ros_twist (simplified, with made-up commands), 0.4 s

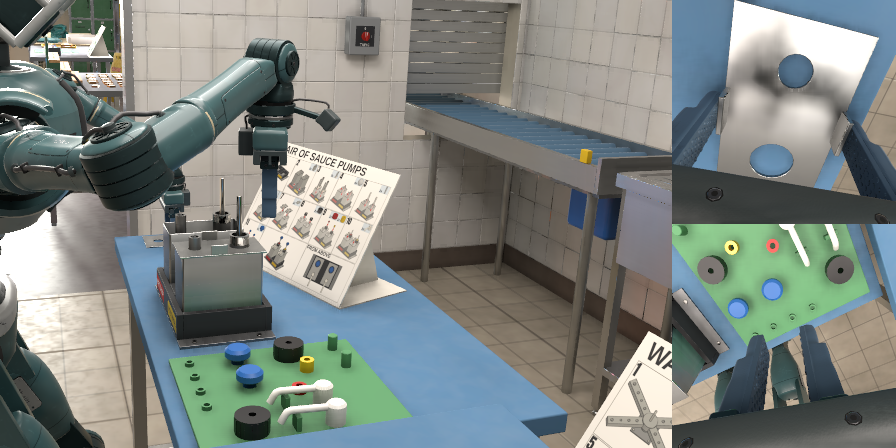R 398 -324 317, 0 1 -100, -27 -96 -1, 26. L 381 524 17, 2 1 -100, 1 100 1, 91. Base. Camera 97 -1418 623, 33 90 -28, 94 -34 4

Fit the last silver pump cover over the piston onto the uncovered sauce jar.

right_twist: {linear: {x: 0.000, y: 0.000, z: 0.000}, angular: {x: 0.00, y: 0.00, z: 0.00}}
right_gripper: {position: 0.026}
left_twist: {linear: {x: 0.000, y: -0.039, z: 0.138}, angular: {x: 0.00, y: 0.00, z: 0.00}}
left_gripper: {position: 0.079}
cmd_vel: {linear: {x: 0.000, y: 0.000}, angular: {z: 0.000}}
